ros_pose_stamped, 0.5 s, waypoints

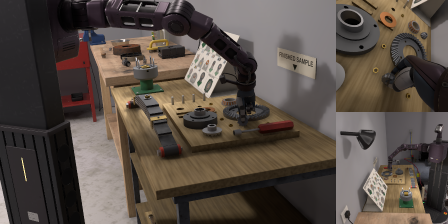R 243 -627 41, -37 -14 -92, 86 33 -39, 1, tips 13 29 104, 13 50 105, 5 37 61, -8 33 53, -18 32 48. Base. Camera -1045 -1007 514, 85 44 -31, 44 -90 -7
pose: {position: {x: 0.2434, y: -0.6265, z: 0.0408}, orientation: {x: -0.555, y: -0.807, z: 0.166, w: 0.112}}
gripper: {position: 0.0014}
thumb: {thumb_x: 0.0131, thumb_y: 0.0293, thumb_z: 0.1037}
index: {index_x: 0.0132, index_y: 0.0498, index_z: 0.1046}
middle: {middle_x: 0.0052, middle_y: 0.0368, middle_z: 0.0606}
ring: {ring_x: -0.0081, ring_y: 0.0334, ring_z: 0.0533}
little: {little_x: -0.0175, little_y: 0.0324, little_z: 0.0484}
base: {forward: 0.0000, left: 0.0000, turn_left: 0.000}

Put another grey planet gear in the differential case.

pose: {position: {x: 0.2461, y: -0.6206, z: 0.0827}, orientation: {x: -0.554, y: -0.808, z: 0.163, w: 0.115}}
gripper: {position: 0.0000}
thumb: {thumb_x: 0.0138, thumb_y: 0.0374, thumb_z: 0.1017}
index: {index_x: 0.0142, index_y: 0.0417, index_z: 0.1027}
middle: {middle_x: 0.0053, middle_y: 0.0369, middle_z: 0.0562}
ring: {ring_x: -0.0080, ring_y: 0.0333, ring_z: 0.0498}
little: {little_x: -0.0171, little_y: 0.0325, little_z: 0.0449}
base: {forward: 0.0000, left: 0.0001, turn_left: 0.000}
